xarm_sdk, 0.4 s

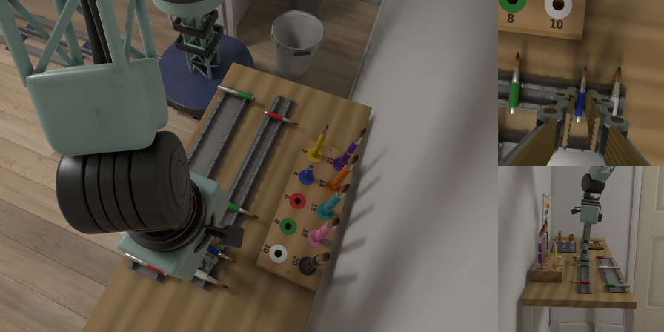R 839 496 848, 0 9 -100, 100 -4 0, 16. Camera 882 595 1427, -36 -15 -92, -37 93 -1
arm.set_servo_cartesian([839.1, 495.6, 847.8, 180.0, -5.1, 87.6])
arm.set_gripper_position(78)

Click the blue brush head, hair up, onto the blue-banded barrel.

arm.set_servo_cartesian([839.0, 495.4, 839.0, 180.0, -5.2, 87.6])
arm.set_gripper_position(40)
